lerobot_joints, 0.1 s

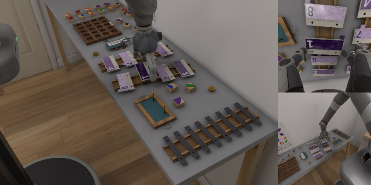R joints 20 52 27 101 -48 40 -64, 622 14 60, 4 1 -100, 11 99 2, 114, tips 0 -71 176, 30 107 171, 0 65 179, -30 106 171. Torso joints 885. Camera 297 -844 723, 23 72 -66, 93 -36 -7
{"j1.pos": 20.0, "j2.pos": 51.8, "j3.pos": 27.3, "j4.pos": 100.9, "j5.pos": -48.4, "j6.pos": 40.0, "j7.pos": -64.1, "grip.pos": 75, "thumb_x.pos": 0.0, "thumb_y.pos": -71.4, "thumb_z.pos": 176.2, "index_x.pos": 30.3, "index_y.pos": 107.1, "index_z.pos": 170.9, "middle_x.pos": 0.0, "middle_y.pos": 65.4, "middle_z.pos": 178.6, "ring_x.pos": -30.3, "ring_y.pos": 105.9, "ring_z.pos": 171.0, "t1.pos": 885.4}

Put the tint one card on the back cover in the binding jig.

{"j1.pos": 24.5, "j2.pos": 48.1, "j3.pos": 29.9, "j4.pos": 102.7, "j5.pos": -47.5, "j6.pos": 43.4, "j7.pos": -71.2, "grip.pos": 65, "thumb_x.pos": 0.0, "thumb_y.pos": -53.4, "thumb_z.pos": 177.2, "index_x.pos": 30.3, "index_y.pos": 107.0, "index_z.pos": 170.6, "middle_x.pos": 0.0, "middle_y.pos": 39.9, "middle_z.pos": 178.1, "ring_x.pos": -30.3, "ring_y.pos": 99.5, "ring_z.pos": 174.4, "t1.pos": 885.3}
